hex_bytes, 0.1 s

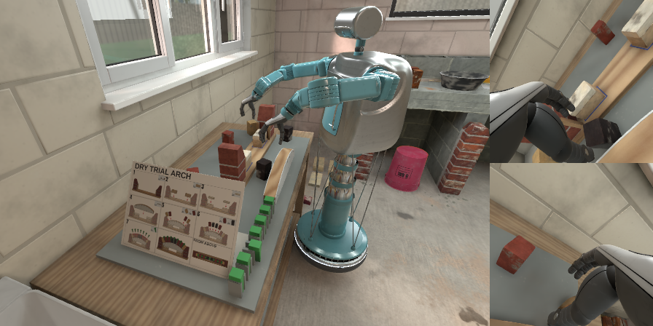R 9 513 1467, 1 100 1, -76 0 65, 70, tips 15 4 125, 21 89 126, 4 90 126. L 119 503 1070, -8 98 -20, 94 1 -34, 66, tips 15 -6 125, 21 -87 126, 4 -87 126. Base. Camera 709, -1 50 86, 100 2 0

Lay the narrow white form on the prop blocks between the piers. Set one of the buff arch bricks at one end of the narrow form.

78388280B80276388E43A8008008008008008008008008008298A0897800830806510800800800800800800800800800800800800
